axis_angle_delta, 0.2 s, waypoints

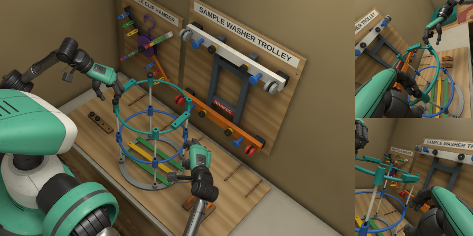R 444 -185 1138, 23 58 -78, 73 43 53, 36, tips 15 22 124, 24 72 125, 7 72 125, -10 40 66, -21 39 59. L 376 125 1238, 5 -7 -100, -65 76 -9, 29, tips 15 -24 124, 24 -69 124, 6 -67 123, -10 -40 66, -21 -39 60. Base. Camera -187 -659 2204, 51 43 -75, 69 -73 6

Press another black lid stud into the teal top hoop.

right position: 0.2 0.1 -0.1; rotation: -0.35 0.93 -0.04 0.1; gripper: 3.5; thumb: 0.0 0.0 0.0; index: 0.0 0.0 -0.1; middle: 0.0 0.0 0.0; ring: 0.0 0.0 0.0; little: 0.0 0.0 -0.1
left position: 0.0 0.1 -2.1; rotation: 0.62 0.78 -0.09 1.9; gripper: 3.0; thumb: 0.0 0.0 0.0; index: 0.0 -0.1 0.1; middle: 0.1 -0.3 0.3; ring: 0.0 0.0 0.0; little: 0.0 -0.1 -0.1
base: 0.0 0.0 0.0
